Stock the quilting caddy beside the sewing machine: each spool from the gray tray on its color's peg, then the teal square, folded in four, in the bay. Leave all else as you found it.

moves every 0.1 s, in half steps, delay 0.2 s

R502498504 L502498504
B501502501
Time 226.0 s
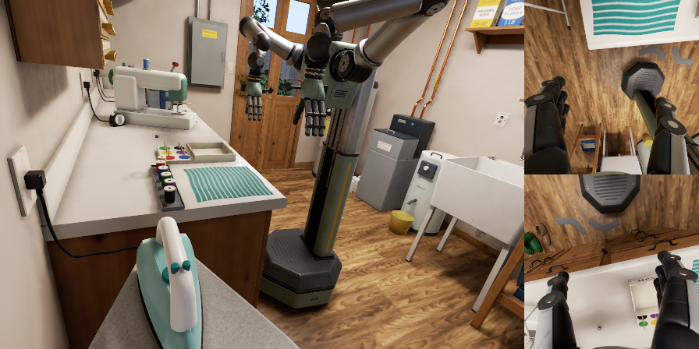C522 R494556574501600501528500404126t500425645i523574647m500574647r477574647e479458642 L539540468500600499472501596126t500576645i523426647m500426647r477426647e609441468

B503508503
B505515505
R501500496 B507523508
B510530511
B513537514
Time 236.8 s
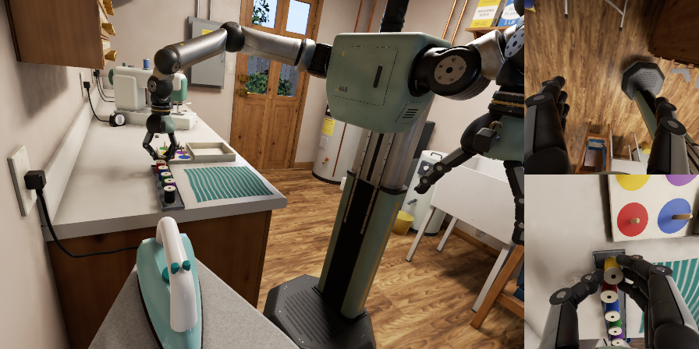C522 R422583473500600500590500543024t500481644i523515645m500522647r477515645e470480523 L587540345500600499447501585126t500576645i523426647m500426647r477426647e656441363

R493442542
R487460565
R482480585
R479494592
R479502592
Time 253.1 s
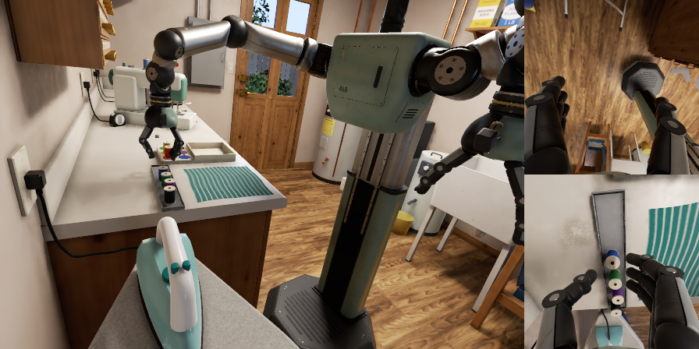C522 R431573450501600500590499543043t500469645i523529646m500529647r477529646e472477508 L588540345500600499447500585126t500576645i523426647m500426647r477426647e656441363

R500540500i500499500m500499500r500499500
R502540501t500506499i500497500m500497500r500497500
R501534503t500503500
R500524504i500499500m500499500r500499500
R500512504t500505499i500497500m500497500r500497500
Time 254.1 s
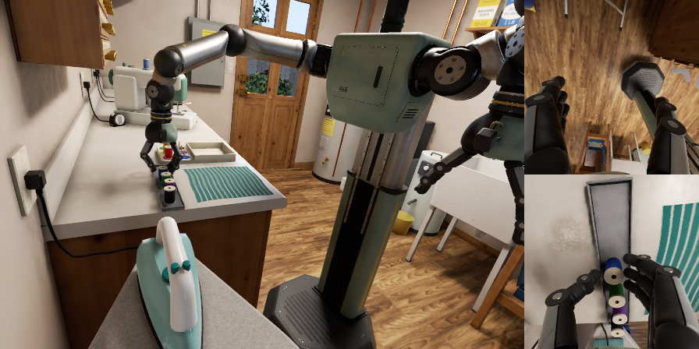C522 R430584450500600500590500544033t500474645i523525646m500525647r477525646e472484506 L588540345500600499447500585126t500576645i523426647m500426647r477426647e656441363

Rt500504500i500495500m500495500r500495500
Rt500504500i500495500m500495500r500495500
Rt500499500i500499500m500499500r500499500
Rt500502499m500498499
Rt500506498i500499499m500496498r500499499
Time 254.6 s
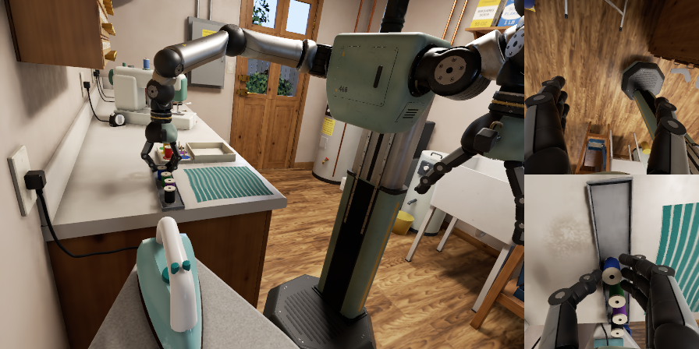C522 R430584450500600500590500544025t500478645i523518646m500521647r477518646e472484506 L588540345500600499447500585126t500576645i523426647m500426647r477426647e656441363

R501500503t500509497i500497499m500495498r500497499
hold
Rm500493498
Rt500505499m500492498
Ri500499500r500499500
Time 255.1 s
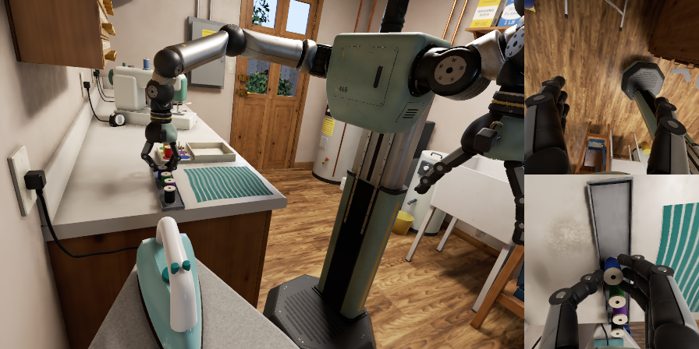C522 R430584450500600500590500544024t500481644i523516646m500522647r477517646e472484506 L588540345500600499447500585126t500576645i523426647m500426647r477426647e656441363

R503496503
R503480503t500506499i500499500r500499500
R501460503
R503440510
R505428521t500506498i500499500m500490498r500499500
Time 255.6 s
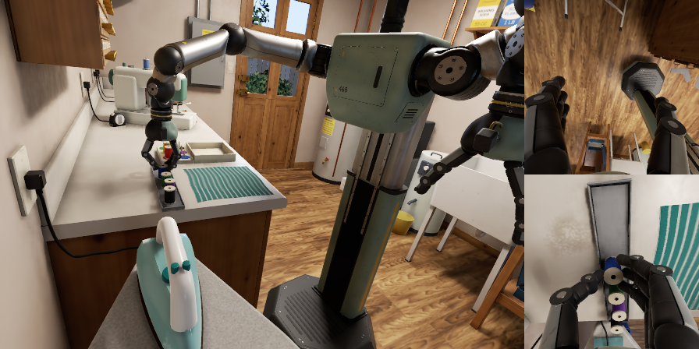C522 R430582450500600500590500544024t500481644i523515646m500522647r477515646e472483507 L588540345500600499447500585126t500576645i523426647m500426647r477426647e656441363

R507438550
R508458576500502500500
R509480593
R510496600e502490592
R510502600e506494588
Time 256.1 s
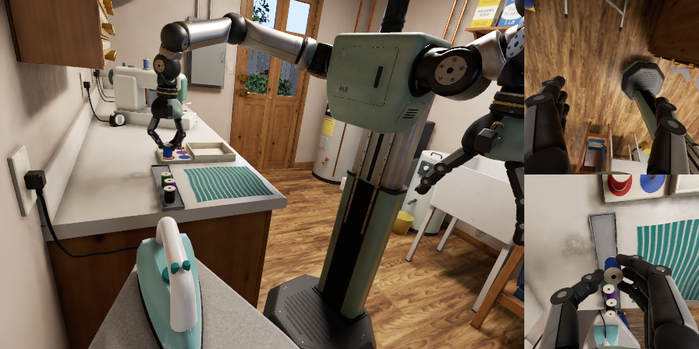C522 R432567462499600500590501543024t500481644i523514645m500522647r477514645e471474519 L588540345500600500447500585126t500576645i523426647m500426647r477426647e656441363

R511502602e511498587
R511502598
R513502592
R508500576
R506500553
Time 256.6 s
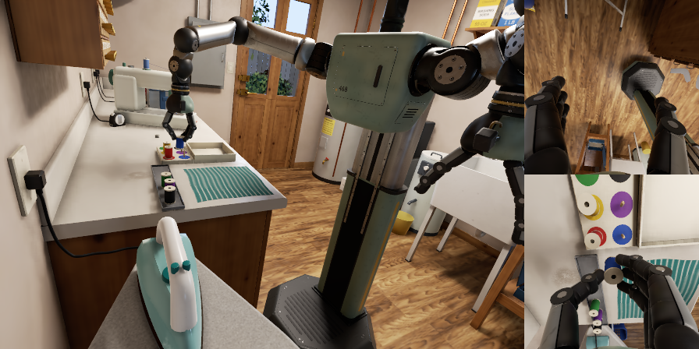C522 R434568489499600500590501543024t500481644i523514645m500522647r477514645e474472545 L588540345500600499447500585126t500576645i523426647m500426647r477426647e656441363

R503500527
R504500508
hold
hold
hold
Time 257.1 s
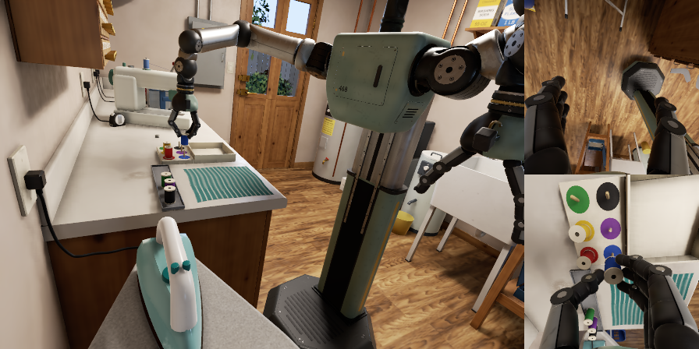C522 R435568498499600500590501543024t500481644i523514645m500522647r477514645e477474556 L587540345500600499447501585126t500576645i523426647m500426647r477426647e655441363

hold
hold
Rt500506498i500499500m500489497r500499500
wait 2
R499504502500500496500
R497512503499500491500
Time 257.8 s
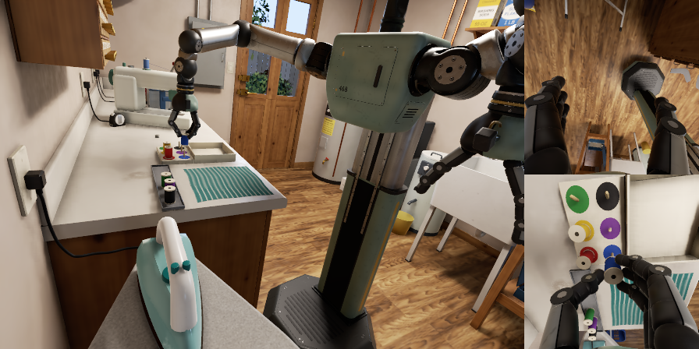C522 R435568498500600500590500543024t500481644i523514645m500522647r477514645e477474556 L587540345500600499447501585126t500576645i523426647m500426647r477426647e655441363

R497518503500500494500
R499518502
R502520501
R502520501
R502524501
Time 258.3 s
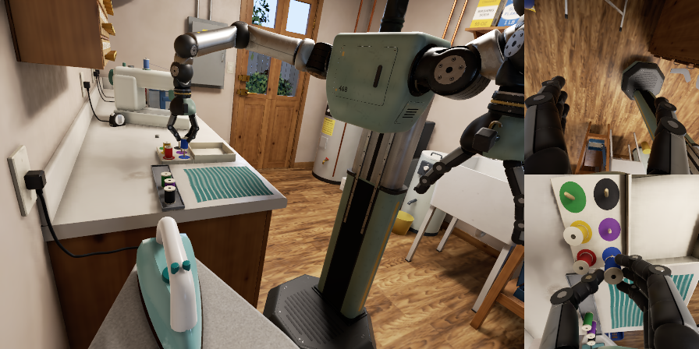C522 R434572498504600500590496543024t500481644i523514645m500522647r477514645e475475553 L587540345500600499447501585126t500576645i523426647m500426647r477426647e655441363

R502528501
R502528501
R501524503
R501512503
R502502501
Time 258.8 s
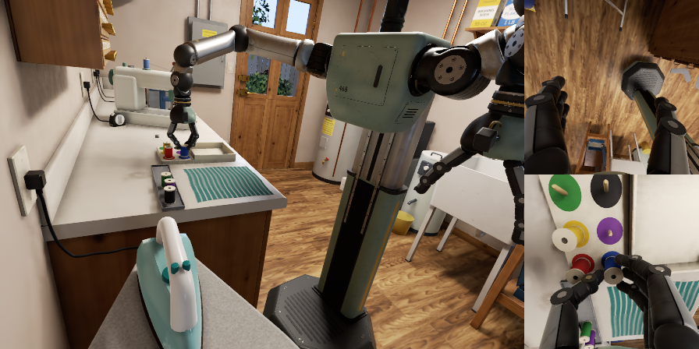C522 R434580498504600500590496543024t500481644i523514645m500522647r477514645e474478552 L587540345500600499447501585126t500576645i523426647m500426647r477426647e655441363

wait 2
Rt500505499m500491498
Rt500502500m500497500
Rt500499500m500501500
Ri500501500r500501500
Rt500499500i500502500m500501500r500502500
Rt500499500
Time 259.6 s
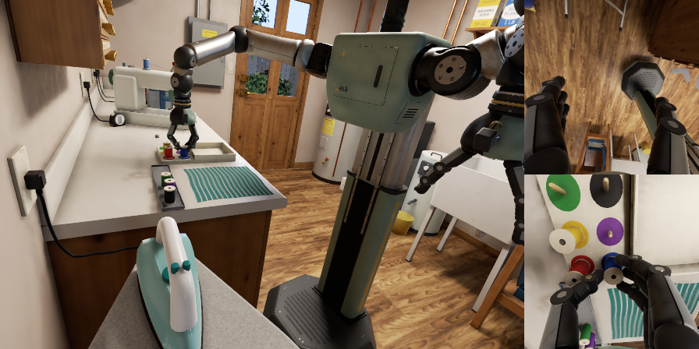C522 R434581498504600500590497543026t500480645i523514645m500524648r477514645e474479552 L588540345500600499447501585126t500576645i523426647m500426647r477426647e655441363

Rt500497500i500504500m500503500r500504500
Rt500493500i500508501m500505500r500508501
Ri500508501m500503499r500508501
Rt500496500i500506501m500500499r500506501
Ri500504500m500498499r500504500
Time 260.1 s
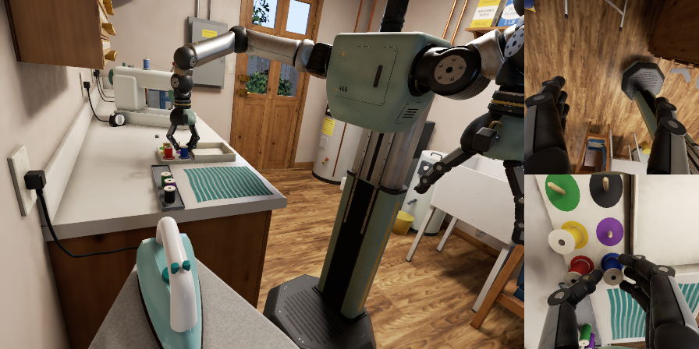C522 R434581498504600500590497543034t500476645i523520646m500527648r477520646e474479552 L588540345500600499447501585126t500576645i523426647m500426647r477426647e655441363

Rm500498500
R502494501t500498500i500503500m500499500r500503500
R502476501t500495500i500505500m500503500r500505500
R503458497t500496500
R504450472m500503500e498472478
